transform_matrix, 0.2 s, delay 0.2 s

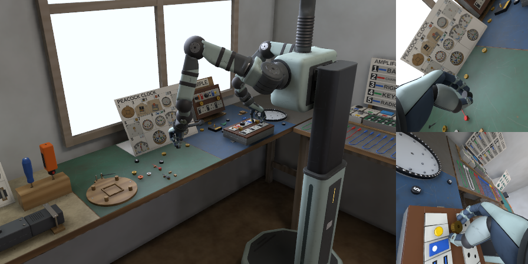R 409 -176 65, 0 0 -100, -75 -66 0, 32, tips 13 17 104, 20 61 105, 5 62 105, -8 34 54. L 411 398 109, 0 0 -100, -98 19 0, 11, tips 12 -27 104, 20 -49 105, 5 -51 105, -8 -36 47. Base. Camera -725 1293 800, 68 -61 -40, -67 -74 -2
right matrix: 0.662 -0.749 0.004 0.409 -0.749 -0.662 0.003 -0.176 0.000 -0.005 -1.000 0.065; gripper: 0.032; thumb: 0.013 0.017 0.104; index: 0.020 0.061 0.105; middle: 0.005 0.062 0.105; ring: -0.008 0.034 0.054
left matrix: -0.195 -0.981 -0.003 0.411 -0.981 0.195 0.000 0.398 0.001 0.003 -1.000 0.109; gripper: 0.011; thumb: 0.012 -0.027 0.104; index: 0.020 -0.049 0.105; middle: 0.005 -0.051 0.105; ring: -0.008 -0.036 0.047
base: 0.000 0.000 0.000

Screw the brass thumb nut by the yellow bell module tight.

right matrix: 0.998 0.070 0.005 0.408 0.070 -0.998 0.007 -0.175 0.006 -0.007 -1.000 0.065; index: 0.020 0.062 0.105; middle: 0.005 0.062 0.106; ring: -0.008 0.034 0.056
left matrix: -0.195 -0.981 -0.002 0.410 -0.981 0.195 0.001 0.399 0.000 0.002 -1.000 0.109; gripper: 0.000; thumb: 0.014 -0.040 0.100; index: 0.019 -0.043 0.103; middle: 0.005 -0.045 0.102
